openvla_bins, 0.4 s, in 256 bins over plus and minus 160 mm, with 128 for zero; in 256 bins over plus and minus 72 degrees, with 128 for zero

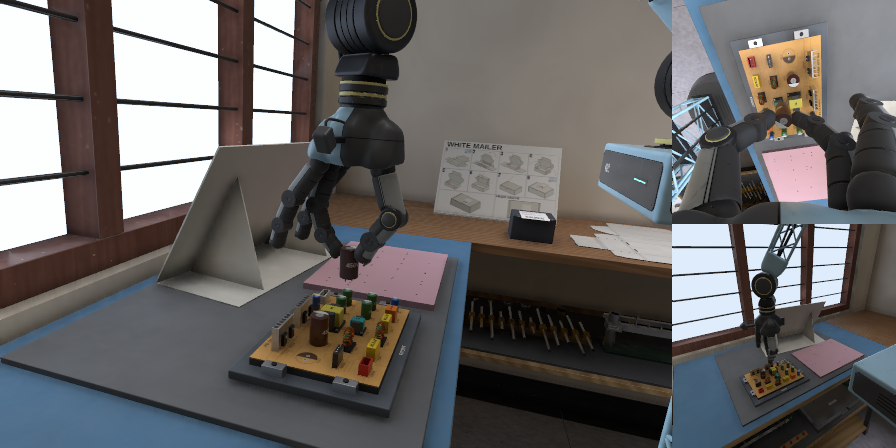R 18 27 592, -8 97 23, -86 -19 48, 18, tips 0 -23 175, 30 94 177, 0 19 178, -30 95 176. Base. Camera 330, 6 -97 -23

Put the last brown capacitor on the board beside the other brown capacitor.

100 163 97 133 72 117 6 128 128 128 128 128 128 128 128 128 128 128 128 128 128 128
